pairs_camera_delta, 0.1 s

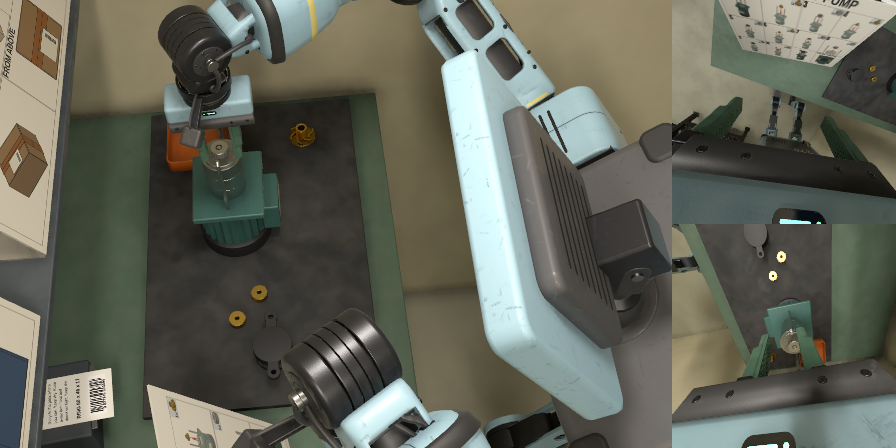R -160 -103 1315, 5 55 84, -99 12 -3, 35. L 12 223 900, 4 54 84, -22 -82 53, 110. Base. Camera 1337, -4 -54 -84

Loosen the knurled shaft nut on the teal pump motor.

R: position x=-11 y=-24 z=+39 rotation rx=+1.4 ry=+14.1 rz=+22.4 | L: position x=+0 y=+0 z=+0 | base forward=+0 left=+0 turn_left=+0.0
